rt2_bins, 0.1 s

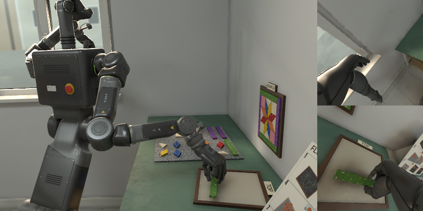R -76 -661 38, 0 0 -100, -14 -99 0, 12, tips 15 28 124, 15 65 125, 7 43 71, -10 41 63, -22 40 57. L 386 199 478, 0 0 -100, -100 0 0, 96, tips 15 12 123, 21 -106 124, 4 -106 125, -13 -107 122, -28 -104 102. Base. Camera -929 -822 527, 89 39 -23, 39 -92 -4

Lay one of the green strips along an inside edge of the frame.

0 129 128 128 128 128 128 255 128 128 128 128 128 128 128 128 128 128 128 128 128 128 128 128 128 128 128 128 128 0 128 128 128 128 128 128 128 128 128 128 128 128 128 128 128 128 128 128
